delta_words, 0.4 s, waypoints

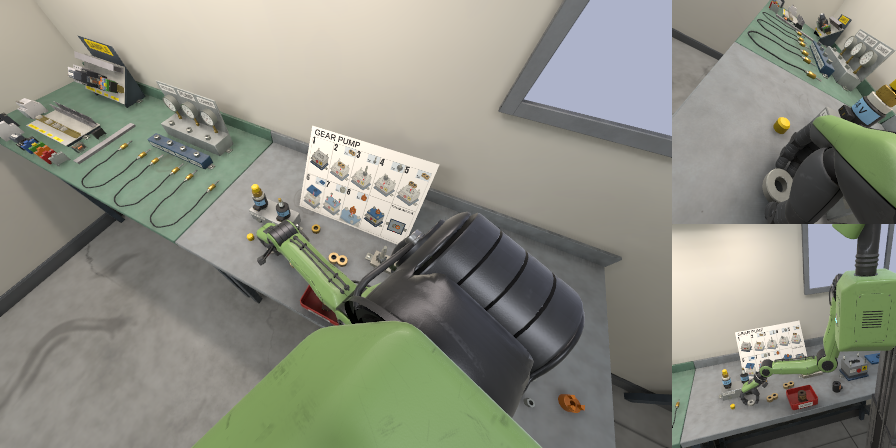R -220 763 386, 0 100 -1, -69 1 72, 38, tips 15 20 124, 24 73 125, 6 72 125, -10 40 66. Head -43 58. Camera 1658, 0 84 54, 100 0 0

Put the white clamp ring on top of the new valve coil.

R down 1 close 5t500500500i500494500m500499500r500500500 E504501
